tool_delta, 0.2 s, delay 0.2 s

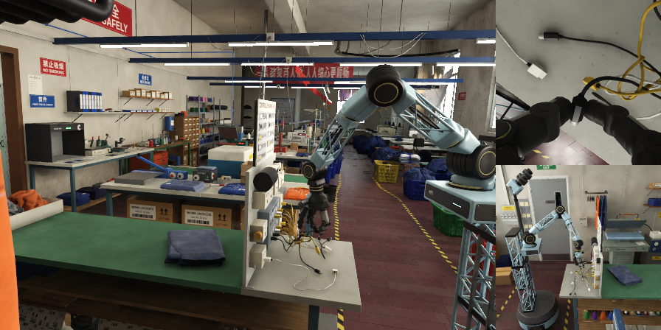R 333 523 1530, 12 99 4, -49 2 87, 9, tips 0 -18 175, 30 95 176, 0 15 177, -30 108 170. Base. Camera 702, 0 15 99, 100 -3 0

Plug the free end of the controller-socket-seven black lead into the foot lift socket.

R512496468488493426491t500521490i500500500m500468483r500501500 B500500500
